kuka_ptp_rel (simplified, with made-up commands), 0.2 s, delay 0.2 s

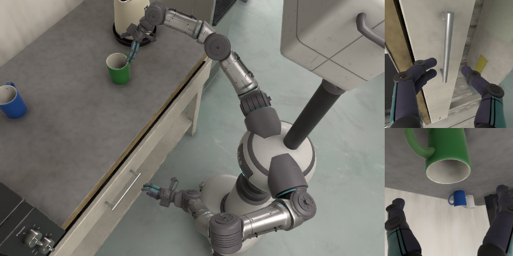R joints 149 44 10 40 -21 -67 -125, 424 -454 1010, 65 5 -76, -8 100 0, 83, tips 0 -57 92, 8 56 93, -8 56 93. L joints 106 11 41 104 -8 49 -48, 436 -19 766, 79 -50 -35, -25 26 -93, 28, tips 0 20 96, 8 -19 97, -8 -19 97. Torso joints 160. Camera 443 351 1856, -18 -46 -87, -97 23 7

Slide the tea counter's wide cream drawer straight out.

R: PTP_REL {A1 -2.78, A2 0.72, A3 0.66, A4 1.57, A5 0.44, A6 3.76, A7 -0.38}
R: SET_thumb({thumb_x 0.0, thumb_y 1.1, thumb_z 0.9})
L: PTP_REL {A1 -2.23, A2 -2.91, A3 0.52, A4 -6.90, A5 0.38, A6 -3.30, A7 0.53}
L: GRIP(27.7)
L: SET_thumb({thumb_x 0.0, thumb_y -1.1, thumb_z 0.0})
L: SET_index({index_x 0.0, index_y 0.9, index_z 0.0})
L: SET_middle({middle_x 0.0, middle_y 0.9, middle_z 0.0})
